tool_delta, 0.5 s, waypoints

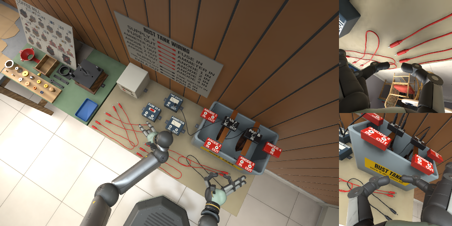R 231 977 -21, 38 43 82, 88 -45 -17, 22, tips 0 -21 129, 23 103 129, 0 19 131, -23 100 132. L -121 1140 150, -40 91 8, 34 22 -91, 23, tips 0 21 129, 23 -103 129, 0 -20 131, -23 -101 131. Base. Camera 1969, -1 96 27, 100 1 0

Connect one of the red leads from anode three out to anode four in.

R499500501500500500499t500500500i500500500m500500500r500503497 L504495517489493515501t500500500i500501501m500499500r500497497 B500500500
